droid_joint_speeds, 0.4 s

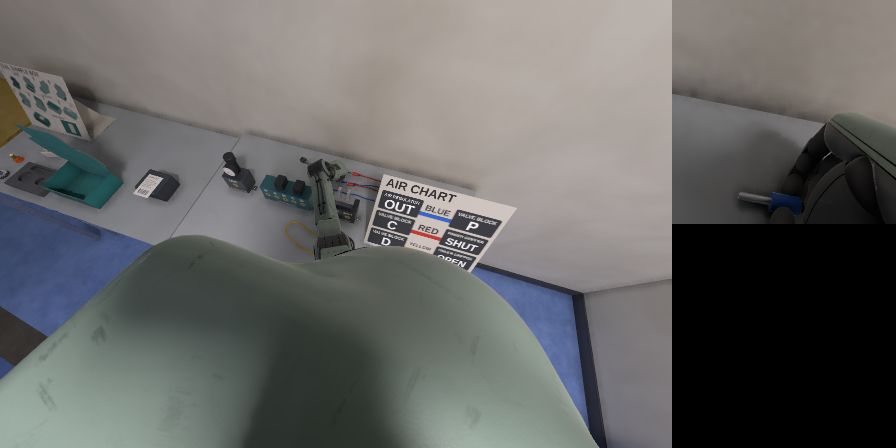R joints -44 27 59 -28 -58 67, 615 431 846, 4 20 -98, 98 -18 0, 2, tips 23 40 128, 24 70 130, 8 52 82, -14 49 74. Torso joints 755. Base. Camera 81 35 1714, 36 25 -90, 57 -82 0

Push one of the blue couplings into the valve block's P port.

[0.00, 0.00, 0.00, 0.00, 0.00, 0.00, 1.00, 0.000, 0.000, 0.000, 0.000, 0.000, -0.003, 0.000, 0.003, -0.013, 0.000, 0.005, -0.013, 0.000, 0.000, 0.000, 0.000]
